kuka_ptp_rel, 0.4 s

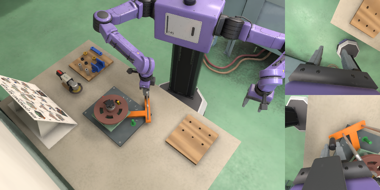R joints 102 29 75 103 70 95 120, 465 -60 932, 0 0 -100, 97 23 0, 25. L joints 117 93 77 113 -39 -130 -112, 401 451 1022, 0 0 -100, 1 -100 0, 59. Torso joints 736. Base. Camera 1121 276 1965, -50 -28 -82, -43 90 -4

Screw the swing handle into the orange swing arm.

R: PTP_REL {A1 -2.48, A2 0.43, A3 2.69, A4 0.06, A5 -3.07, A6 2.59, A7 35.71}
R: GRIP(0.2)
